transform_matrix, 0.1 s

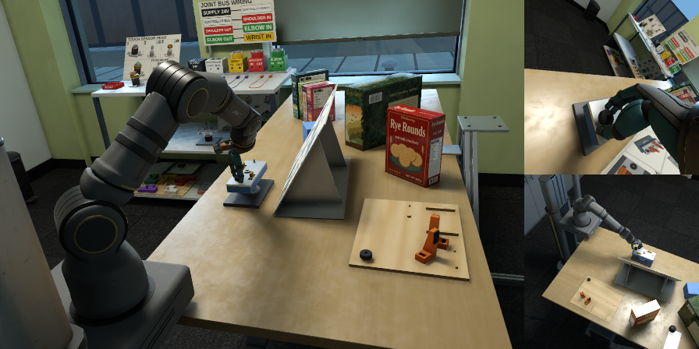R 571 -63 97, -2 -2 -100, 82 57 -3, 31, tips 13 17 105, 20 61 106, 6 61 106. Base. Camera -431 -480 586, 86 30 -41, 29 -95 -9
matrix: -0.568 0.823 -0.018 0.571 0.823 0.568 -0.018 -0.063 -0.005 -0.025 -1.000 0.097; gripper: 0.031; thumb: 0.013 0.017 0.105; index: 0.020 0.061 0.106; middle: 0.006 0.061 0.106
base: 0.000 0.000 0.000

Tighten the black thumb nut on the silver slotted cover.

matrix: -0.949 0.316 -0.004 0.571 0.316 0.949 0.000 -0.065 0.004 -0.001 -1.000 0.097; gripper: 0.032; thumb: 0.012 0.018 0.105
